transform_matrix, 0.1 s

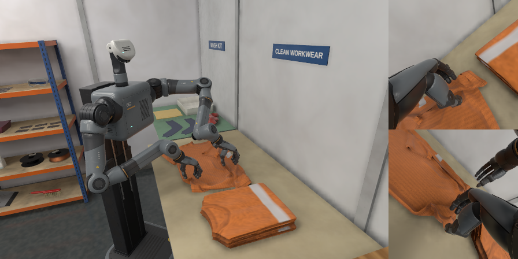R 383 24 90, 0 -1 -100, 68 73 -1, 36, tips 17 20 123, 26 73 125, 6 73 125, -15 73 121. L 562 139 135, 0 0 -100, -78 -63 0, 45, tips 17 -16 124, 26 -77 125, 6 -78 125, -15 -78 121. Base. Camera 875 -933 791, -40 84 -38, 91 40 -6
right matrix: -0.735 0.678 0.002 0.383 0.678 0.735 -0.010 0.024 -0.008 -0.006 -1.000 0.090; gripper: 0.036; thumb: 0.017 0.020 0.123; index: 0.026 0.073 0.125; middle: 0.006 0.073 0.125; ring: -0.015 0.073 0.121
left matrix: 0.632 -0.775 -0.002 0.562 -0.775 -0.632 0.004 0.139 -0.005 -0.001 -1.000 0.135; gripper: 0.045; thumb: 0.017 -0.016 0.124; index: 0.026 -0.077 0.125; middle: 0.006 -0.078 0.125; ring: -0.015 -0.078 0.121
base: 0.000 0.000 0.000

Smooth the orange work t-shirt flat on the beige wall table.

right matrix: -0.797 0.604 0.007 0.394 0.604 0.797 -0.005 0.000 -0.009 0.000 -1.000 0.092; middle: 0.006 0.073 0.124
left matrix: 0.632 -0.775 -0.002 0.562 -0.775 -0.632 0.005 0.140 -0.005 -0.001 -1.000 0.135; thumb: 0.017 -0.017 0.124; middle: 0.006 -0.077 0.125; ring: -0.016 -0.078 0.121
